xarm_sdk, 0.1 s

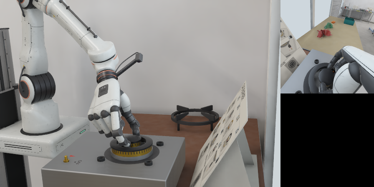R 565 -238 139, 41 6 -91, 8 -100 -3, 33, tips 26 30 163, 22 104 166, 9 64 89, -14 61 80, -31 59 73. Base. Camera 950 -1118 514, -36 90 -24, 93 36 -4
arm.set_servo_cartesian([565.3, -237.8, 139.2, -178.1, -24.3, 3.9])
arm.set_gripper_position(205)
arm.move_thumb(26.3, 30.1, 162.6)
arm.move_index(21.9, 104.3, 165.8)
arm.move_middle(9.1, 64.1, 88.5)
arm.move_ring(-14.3, 60.8, 79.6)
arm.move_little(-31.2, 59.3, 72.6)
base.move(0.0, 0.0, 0.0)

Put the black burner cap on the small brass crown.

arm.set_servo_cartesian([565.9, -237.8, 156.6, -178.0, -24.3, 3.9])
arm.set_gripper_position(198)
arm.move_thumb(21.3, 31.1, 162.6)
arm.move_index(21.3, 103.9, 165.9)
arm.move_middle(9.1, 64.2, 88.5)
arm.move_ring(-14.9, 60.8, 78.8)
arm.move_little(-30.5, 59.2, 72.6)
